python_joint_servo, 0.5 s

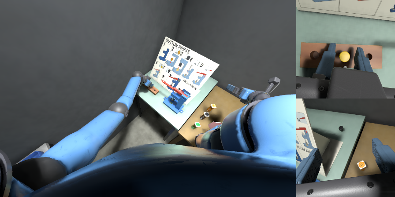R joints 72 13 137 40 -104 162, 344 -577 332, 75 -31 -58, -43 -90 -8, 94. L joints -24 43 43 24 -59 -45, 678 -135 69, 27 -50 -82, -88 -47 0, 38. Torso joints 744. Base. Camera 97 -12 800, 50 -9 -86, -17 -99 0
right.servo_j([1.256, 0.220, 2.387, 0.693, -1.809, 2.832])
right.gripper.move(0.094)
left.servo_j([-0.417, 0.748, 0.748, 0.421, -1.032, -0.793])
left.gripper.move(0.038)
torso.move(0.744)
base.move(0.000, 0.000, 0.000)

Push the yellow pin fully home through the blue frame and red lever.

left.servo_j([-0.417, 0.745, 0.758, 0.419, -1.038, -0.789])
left.gripper.move(0.000)
